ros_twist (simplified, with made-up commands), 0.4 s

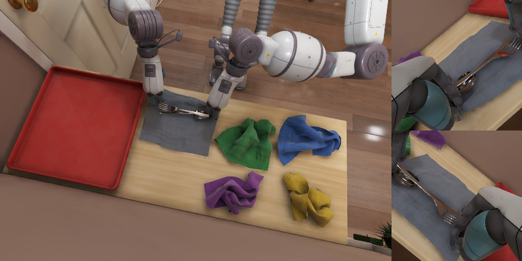R 633 -342 18, 0 0 -100, 99 11 0, 0, tips 22 54 150, 30 69 152, 6 72 153. L 649 -129 19, -1 0 -100, -97 25 0, 0, tips 23 -53 149, 30 -72 153, 6 -69 152. Base. Camera 980 -177 765, -29 -1 -96, -14 99 3

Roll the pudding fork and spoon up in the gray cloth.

right_twist: {linear: {x: 0.000, y: 0.000, z: 0.000}, angular: {x: 0.00, y: 0.00, z: 0.00}}
right_gripper: {position: 0.019}
right_thumb: {thumb_x: -0.005, thumb_y: -0.070, thumb_z: 0.023}
right_index: {index_x: 0.002, index_y: 0.048, index_z: 0.015}
right_middle: {middle_x: -0.002, middle_y: 0.022, middle_z: 0.009}
left_twist: {linear: {x: 0.000, y: 0.000, z: 0.000}, angular: {x: 0.00, y: 0.00, z: 0.00}}
left_gripper: {position: 0.000}
left_thumb: {thumb_x: -0.005, thumb_y: 0.032, thumb_z: 0.013}
left_index: {index_x: 0.001, index_y: -0.021, index_z: 0.009}
left_middle: {middle_x: 0.000, middle_y: -0.006, middle_z: 0.006}
cmd_vel: {linear: {x: 0.000, y: 0.000}, angular: {z: 0.000}}
